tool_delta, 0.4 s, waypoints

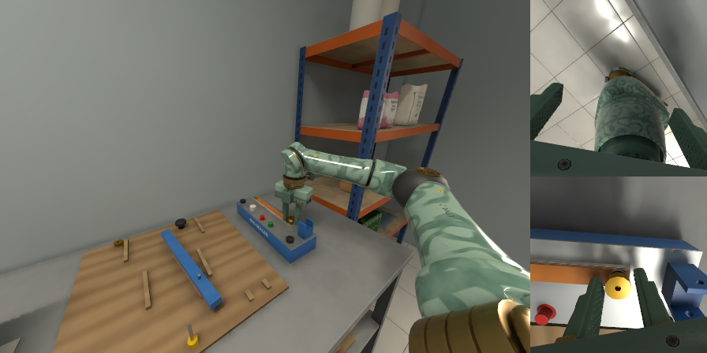R 88 337 508, -1 100 1, 79 1 -61, 32. L -368 358 -224, 6 100 -5, 25 3 97, 110. Base. Head -46 20. Camera 421, 0 35 94, 100 0 0

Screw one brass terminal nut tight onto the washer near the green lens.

R500500500500500506468 L500500500 B500500500
